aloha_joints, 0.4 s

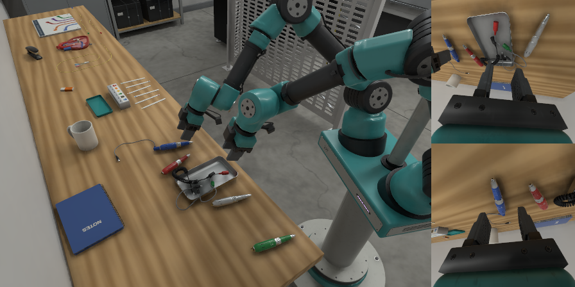R joints -4 40 105 -69 18 56, 738 -218 79, 47 5 -88, -12 99 -1, 52. L joints -29 33 113 -43 30 67, 608 10 169, 33 -12 -94, -5 99 -15, 36. Camera 759 630 783, -12 -73 -67, -98 18 -1
[-0.502, 0.577, 1.966, -0.752, 0.521, 1.165, 0.38, -0.062, 0.698, 1.841, -1.207, 0.314, 0.973, 0.55]

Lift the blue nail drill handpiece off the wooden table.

[-0.502, 0.578, 1.965, -0.753, 0.522, 1.167, 0.38, -0.025, 0.687, 1.883, -1.437, 0.286, 1.216, 0.55]
